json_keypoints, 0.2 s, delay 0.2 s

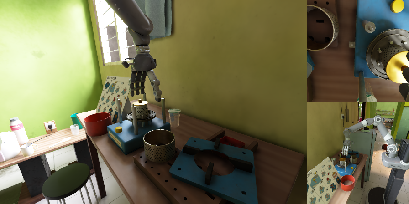R 649 18 259, 1 0 -100, 15 99 0, 144, tips 0 -85 176, 30 83 179, 0 83 178, -30 83 178. Base. Camera 233 -449 400, 67 69 -28, 70 -71 -7
{"arm": {"points": [648.3, 17.4, 379.2, 636.8, -63.4, 258.8, 661.4, 99.0, 259.5], "thumb": [0.0, -85.0, 176.1], "index": [30.3, 83.0, 178.6], "middle": [0.0, 82.6, 178.2], "ring": [-30.3, 82.6, 178.3]}, "base": [0.0, 0.0, 0.000]}

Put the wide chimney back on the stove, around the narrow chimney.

{"arm": {"points": [612.8, -67.2, 370.9, 600.6, -148.1, 250.8, 625.3, 14.0, 251.0], "thumb": [0.0, -84.9, 176.2], "index": [30.3, 82.9, 178.7], "middle": [0.0, 83.0, 178.1], "ring": [-30.3, 82.5, 178.4]}, "base": [0.1, 0.0, 0.000]}
